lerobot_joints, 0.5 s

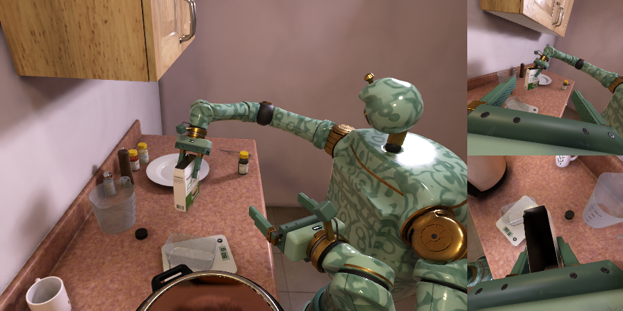R joints 100 47 -84 79 -95 85 -57, 591 -216 207, 25 50 -83, 90 -44 0, 46. L joints 40 44 4 129 -95 76 -35, 397 164 366, 32 -94 -7, -95 -32 -2, 110. Torso joints 385. Camera 570 606 737, -14 -86 -49, -99 13 5
{"right_j1.pos": 100.2, "right_j2.pos": 46.6, "right_j3.pos": -84.2, "right_j4.pos": 79.0, "right_j5.pos": -95.1, "right_j6.pos": 84.5, "right_j7.pos": -57.3, "right_grip.pos": 42, "left_j1.pos": 40.5, "left_j2.pos": 43.6, "left_j3.pos": 3.6, "left_j4.pos": 128.9, "left_j5.pos": -94.6, "left_j6.pos": 76.3, "left_j7.pos": -35.4, "left_grip.pos": 100, "t1.pos": 384.9}

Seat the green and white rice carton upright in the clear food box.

{"right_j1.pos": 102.3, "right_j2.pos": 44.8, "right_j3.pos": -85.0, "right_j4.pos": 91.1, "right_j5.pos": -108.7, "right_j6.pos": 78.0, "right_j7.pos": -18.0, "right_grip.pos": 36, "left_j1.pos": 40.5, "left_j2.pos": 43.6, "left_j3.pos": 3.6, "left_j4.pos": 129.0, "left_j5.pos": -94.7, "left_j6.pos": 76.3, "left_j7.pos": -35.4, "left_grip.pos": 100, "t1.pos": 385.0}
